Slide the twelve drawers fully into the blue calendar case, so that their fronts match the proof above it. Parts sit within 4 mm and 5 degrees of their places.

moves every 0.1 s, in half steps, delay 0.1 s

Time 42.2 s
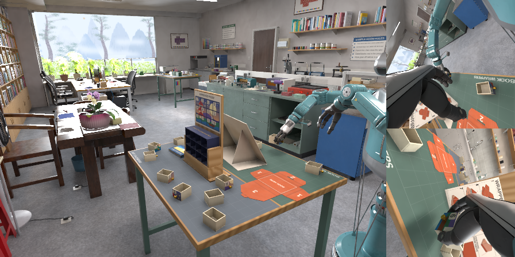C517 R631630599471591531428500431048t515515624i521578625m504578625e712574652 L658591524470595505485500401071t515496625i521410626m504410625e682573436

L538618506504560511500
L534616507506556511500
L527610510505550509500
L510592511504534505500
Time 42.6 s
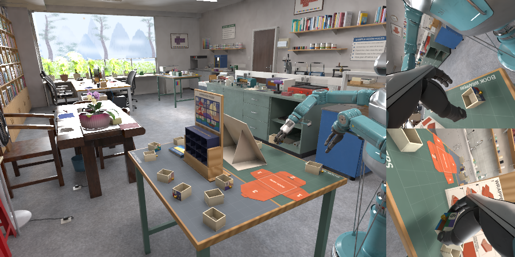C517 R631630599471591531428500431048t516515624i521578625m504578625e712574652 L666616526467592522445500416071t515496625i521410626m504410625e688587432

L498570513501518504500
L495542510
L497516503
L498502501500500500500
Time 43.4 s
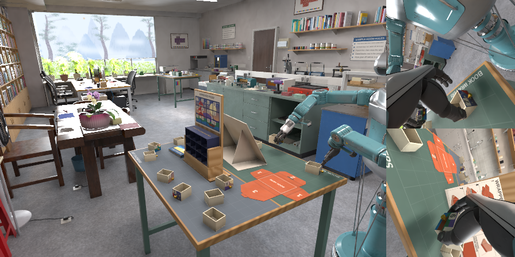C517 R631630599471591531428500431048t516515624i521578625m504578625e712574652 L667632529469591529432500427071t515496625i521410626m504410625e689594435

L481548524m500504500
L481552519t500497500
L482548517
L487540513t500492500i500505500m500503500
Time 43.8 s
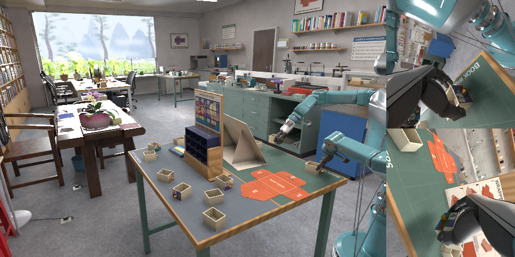C517 R631630599471591531428500431048t516515624i521578625m504578625e712574652 L663643534469591529432500427065t515494625i521414626m504414625e687598439

L492522507t500501500i500501500m500501500
L497508503t500494500i500504500m500503500
Lt500502500i500498500m500499500
hold
Lt500499500i500502500m500503500
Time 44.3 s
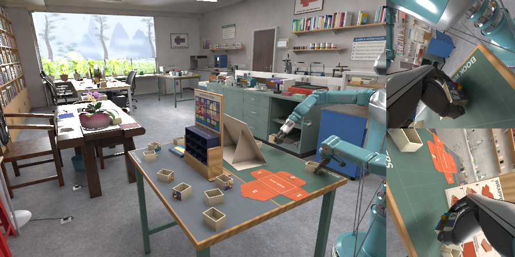C517 R631630599471591531428500431048t516515624i521578625m504578625e712574652 L661647535469591529432500427059t515490625i521416626m504416625e687601442

Lt500497500i500504500m500505500
hold
Lt500497500i500505500m500505500
Lt500496500i500505500m500505500
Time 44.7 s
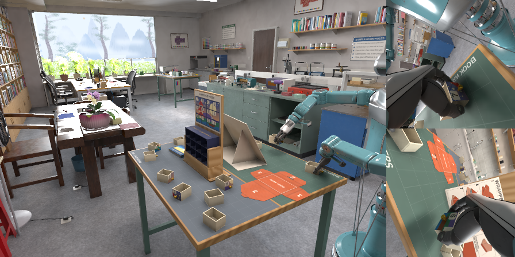C517 R631630599471591531428500431048t516515624i521578625m504578625e712574652 L661647535469591529432500427054t515488625i521419626m504419625e687601442

Lt500501500i500505500m500502500
Lt500497499i500502499
Lt500489499i500505499m500502499
Lt501481498i500509499m500505499
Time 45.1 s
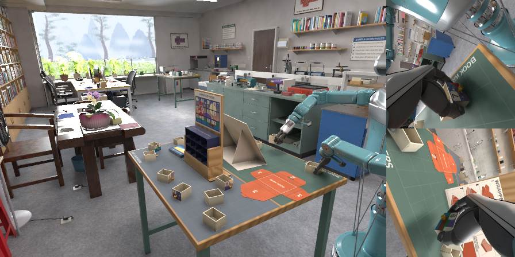C517 R631630599471591531428500431048t516515624i521578625m504578625e712574652 L661647535469591529432500427052t515489625i521422625m504422626e687601442

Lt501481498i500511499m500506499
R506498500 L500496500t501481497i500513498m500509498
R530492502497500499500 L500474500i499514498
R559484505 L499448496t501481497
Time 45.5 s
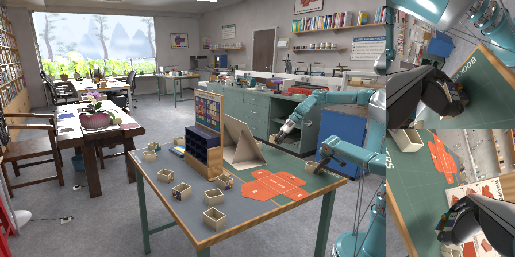C517 R633630599471591531428500431048t516515624i521578625m504578625e712574653 L661646535469591529432500427048t516486625i521423625m504422625e687601442

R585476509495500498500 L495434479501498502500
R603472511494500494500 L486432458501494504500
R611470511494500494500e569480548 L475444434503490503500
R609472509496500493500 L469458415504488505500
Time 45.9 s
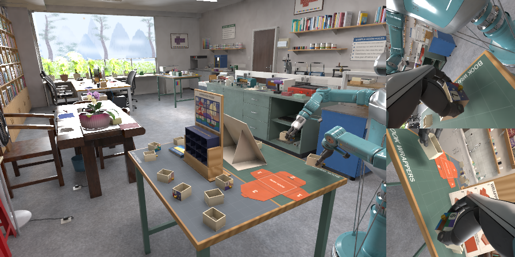C517 R652625601473592527428499431048t516515624i521578625m504578625e723573661 L659632529467590529434499425048t516486625i521423625m504423625e687595437

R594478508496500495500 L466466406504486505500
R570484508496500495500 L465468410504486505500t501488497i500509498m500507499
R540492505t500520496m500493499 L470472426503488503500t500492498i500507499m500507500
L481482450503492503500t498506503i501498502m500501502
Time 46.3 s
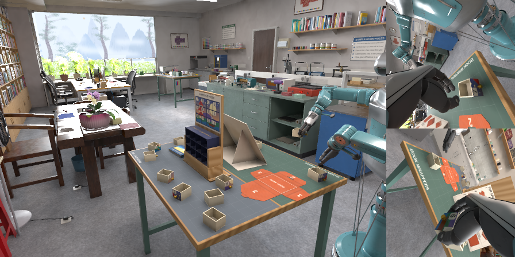C517 R670621602475594524428499430048t516515624i521578625m504578625e736570669 L651625510461588528442500419015t517465621i520438623m504433623e696588425

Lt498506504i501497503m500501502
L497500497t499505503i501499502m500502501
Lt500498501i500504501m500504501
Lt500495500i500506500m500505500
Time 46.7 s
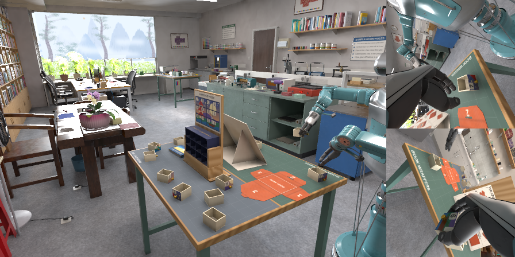C517 R670620602476594524428500431048t515515624i521578625m504578625e737570669 L650623506459587528444500417018t515470624i521437626m504436625e699585421

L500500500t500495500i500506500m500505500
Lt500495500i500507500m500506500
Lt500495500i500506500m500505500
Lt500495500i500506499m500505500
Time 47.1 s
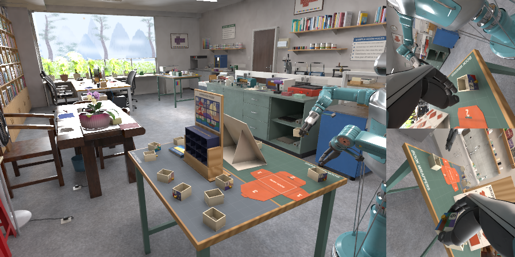C517 R670620602476594524428500431048t515515624i521578625m504578625e737570669 L650623506459587528444500417006t515464625i521445626m504442626e699586421

Lt500495500i500504499m500506500
L504500499500508500500t500506500i500491500m500495500
L510500499499522498500t500512500i501485500m500488500
L517502501496538495500t500518500i500480500m500482500
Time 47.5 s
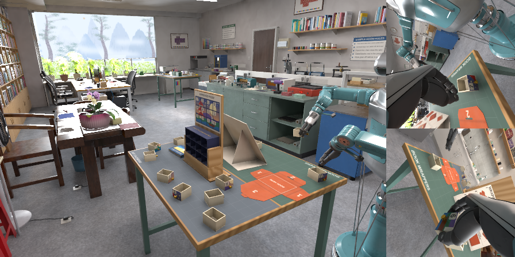C517 R670620602476594524428500431048t515515624i521578625m504578625e737570669 L650623506461587530440500420004t515463625i521445626m504444625e699586421

L522502501494550496500t500519500i500482500m500482500
L524506502494558496500t500519500i499481500m500485500
L525512504494558496500t500519500i500482500m500483500
L518524509494548496500t500515500i500486500m500485500
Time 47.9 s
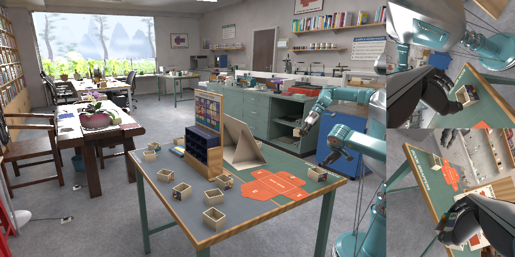C517 R670620602476594524428500431048t515515624i521578625m504578625e737570669 L655624506476589539415500447048t515485625i521421626m504423626e693588427

L510536516495532498500
L501534516496518499500
L501518508
Rt502519497
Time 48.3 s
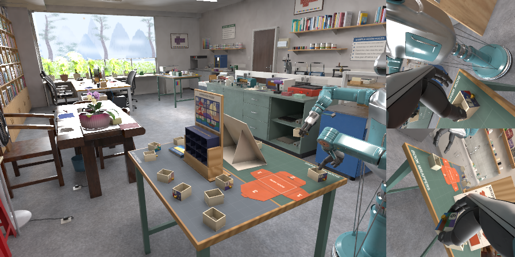C517 R670621602476594524428500431048t515515624i521578625m504578625e737570669 L658631509486591540406500467072t515497625i521410626m504410626e688592435

L500500500500500500500
hold
hold
L500500500
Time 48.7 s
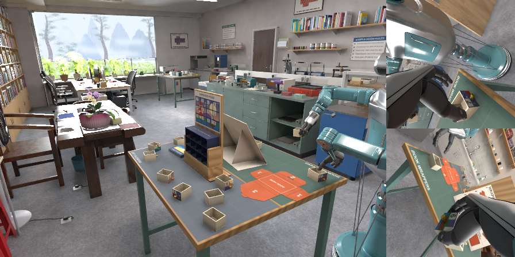C517 R670620602476594524428500431048t515515624i521578625m504578625e737570669 L658631509486591540406500467072t515497625i521410626m504410626e688593435

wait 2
L496520508t500497500i500504500m500504500
L493542517
L491554524e492518520
L491554524501502502500t500497500
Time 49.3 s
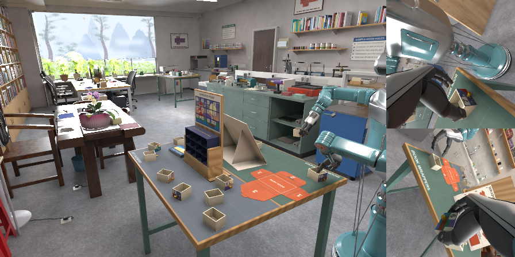C517 R670620602476594524428500431048t515515624i521578625m504578625e737570669 L657637512486591540406500467067t515495625i521414626m504413626e687595437

L491550522t500501500
L494542519t500495500i500504500m500503500
L497524510t500498500i500500499m500501500
Lt500495500i500503500m500502500
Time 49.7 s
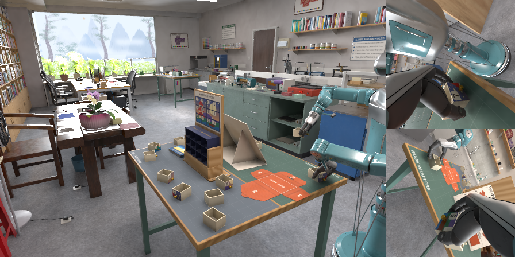C517 R670620602476594524428500431048t515515624i521578625m504578625e737570669 L655646516486590540405500468062t515493625i521416626m504415626e686599442

L500502500t500500499i500498500m500499500
hold
Lt499500500i500503500m500503500
Lt500495500i500505500m500505500
Lm500505500
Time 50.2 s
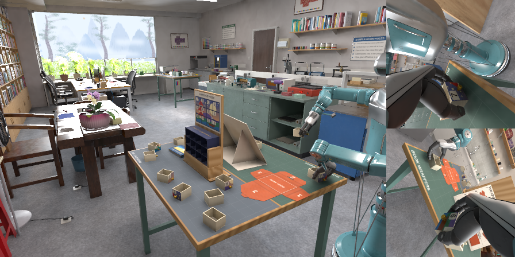C517 R670620602476594524428500431048t515515624i521578625m504578625e737570669 L655647516486591540405500468060t515491624i521417626m504416626e686599442

Lt500495500i500505500m500505500
Lt500496500i500505500m500505500
Lt499500500i500501500m500501500
Lt500493499i500503499m500502499
Lt501485499i500507499m500503499
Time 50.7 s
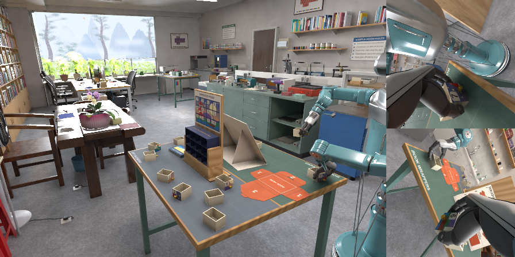C517 R670620602476594524428500431048t515515624i521578625m504578625e737570669 L655647516486590540405500468052t515488624i521421626m504421626e686599442

L500494500t501480497i499511498m500506498
L500472500
L499448496500498500500t501481497i499513498m500508498
L495434480497492499500
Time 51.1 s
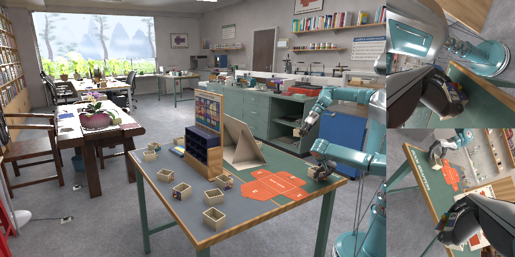C517 R670621602476594524428500431048t515515624i521578625m504578625e737570669 L655645516486591540405500468049t515485624i521422625m504421625e685598442

L490428459497482497500
L484438434497472497500m500508499
L477450415495466498500e535458442
L475456407492462496500e538456443
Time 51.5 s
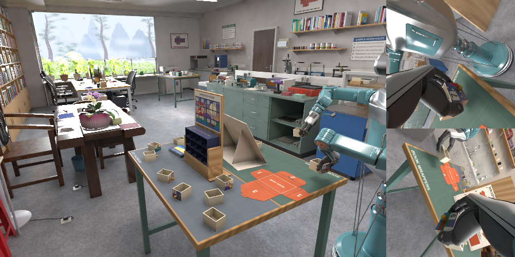C517 R670620602476594524428500430048t515515624i521578625m504578625e737570669 L653630508482591536410500456048t515485624i521422625m504421625e688592435

Rt500519497m501493499 L475458409494462494500
L480466424496468495500
L484474442497476497500
L492486469497488499500
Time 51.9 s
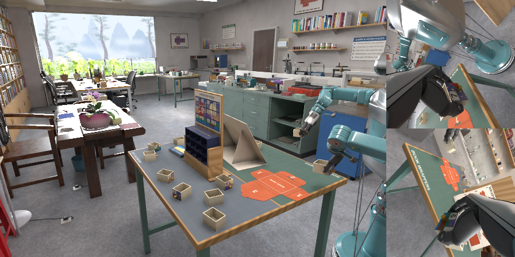C517 R670621602476594524428500431048t515515624i521578625m504578626e737570669 L648622489477594527425500434048t515485624i521422625m504422625e695584424

hold
L500500500
hold
hold
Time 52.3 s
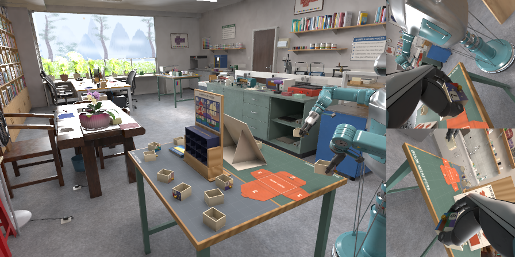C517 R670621602476594524428500431048t515515624i521578625m505578626e737570669 L646620485476594525428500430048t515485624i521422625m504422625e697583422

B499505495
B498513485
B498522474
B497531464
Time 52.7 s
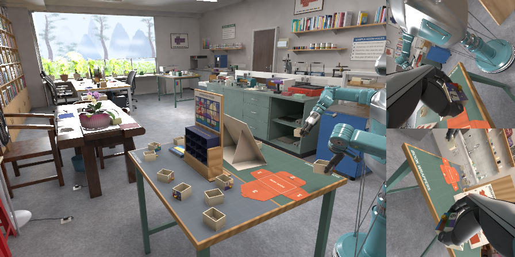C517 R672621602477594525426500433048t515515624i521578625m505578626e740570667 L645620485477594525426500432048t515485624i521422625m504422625e695583421

B496539455
B496547446
B496553439
B496558433
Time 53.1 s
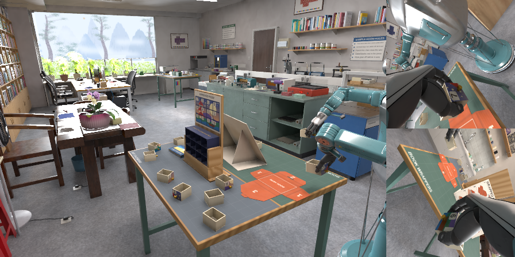C517 R680620598481594528417499444048t515515624i521578625m505578626e755570654 L636620486481594528417500444048t515485624i521422625m504422625e677583416

B496562429
Rt502519497 B496565425
B496566423
B496566422
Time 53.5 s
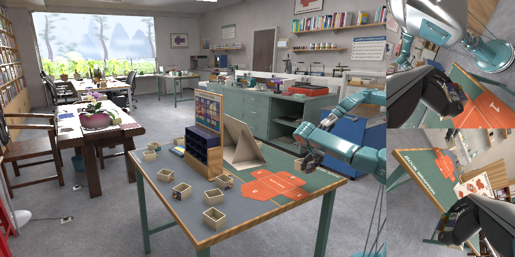C517 R691620589487594532407499464048t515515624i521578625m505578626e777570628 L623620490488594532407500464048t515485624i521422625m504422625e649583413

B496566423
B496564426
B496560430
B496556436
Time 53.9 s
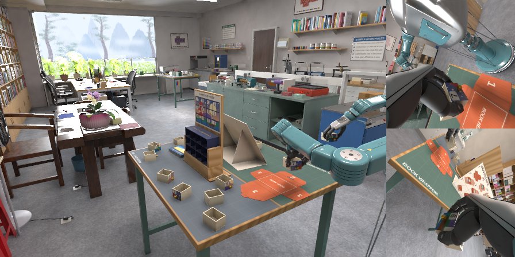C517 R700620577495594534401500487048t515515624i521578625m505578626e793570595 L611620497496594534401500487048t515485624i521422625m504422625e618583416

B497550442
B497543450
B497536458
B497527468
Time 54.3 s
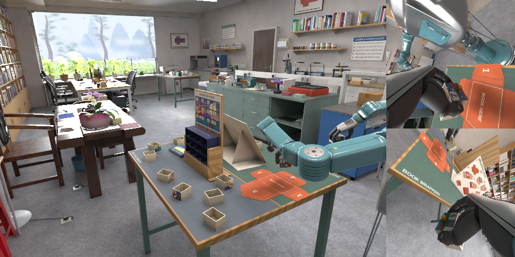C517 R705620568501594534400500504048t515515624i521578625m505578626e799570568 L603620504502594534400500504048t515485624i521422625m504422625e595583424

Lt500481497 B498518478
B499510488
B499504497
B500505501
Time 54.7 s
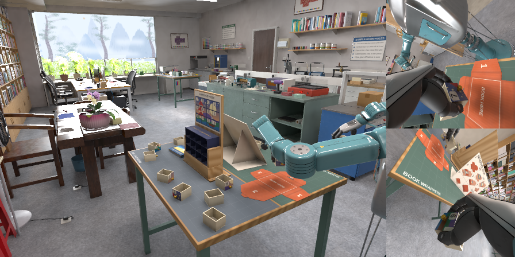C517 R706620565503594534401500510048t515515624i521578625m505578626e801570557 L601620507504594534400500510048t515485624i521422625m504422625e586583428

B500510501
B500517500
B500523499
B500529499
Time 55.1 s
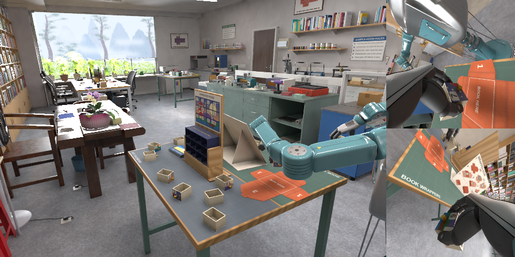C517 R701621562503594534400500510048t515515624i521578625m505578626e797570555 L597620504503594534400500510048t515485624i521422625m504422625e582583426

B500534500
B500539500
B500544500
B500548500
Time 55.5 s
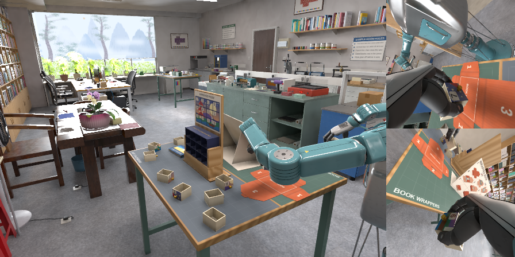C517 R688621555503594534401500510048t515515624i521578625m505578626e784570548 L583620497503594534400500510048t515485624i521422625m504422625e570583419

B500552500
B500556499
B500560499
B500563500
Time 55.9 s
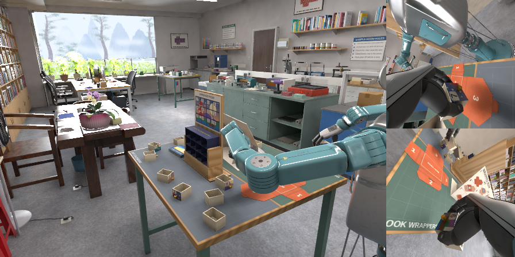C517 R667621543503594534401500510048t515515624i521578625m505578626e764570537 L562620486503594534400500510048t515485624i521422625m504422625e549583408

B500565500
B500567500
B500569500
B500571500
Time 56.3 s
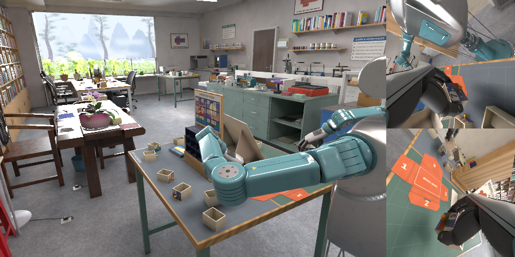C517 R641621529503594534401500510048t515515624i521578625m505578626e739570523 L536620471503594534400500510048t515485624i521422625m504422625e524583394

B500572499
B500572499
B500572500
B500572500
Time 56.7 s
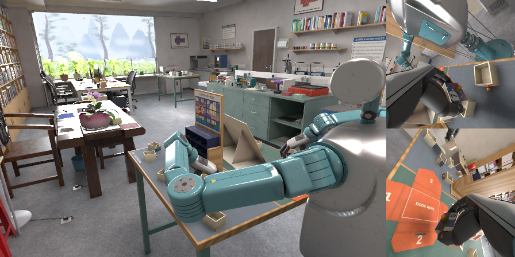C517 R613620514503594534401500510048t515515624i521578625m505578626e711570507 L508620456504594534401500510048t515485624i521422625m504422625e496583379

B500571500
Rt502519497m499492498 B500569499
B500567499
B500564500
